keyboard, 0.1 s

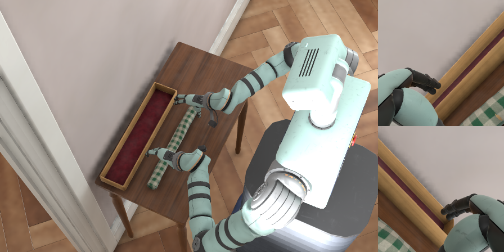R -47 1719 994, -28 95 13, -86 -31 41, 81, tips 14 -11 103, 18 89 104, 4 90 105. L -139 1718 786, -28 95 13, 86 31 -41, 81, tips 13 10 103, 18 -89 104, 4 -90 105. Base. Camera 1797, -2 88 47, 100 2 0

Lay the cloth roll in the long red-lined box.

R> f1 s1 thumb 0 1 0 index 0 -3 0 middle 0 -2 0 L> f1 thumb 0 -1 0 index 0 4 1 middle 0 1 0
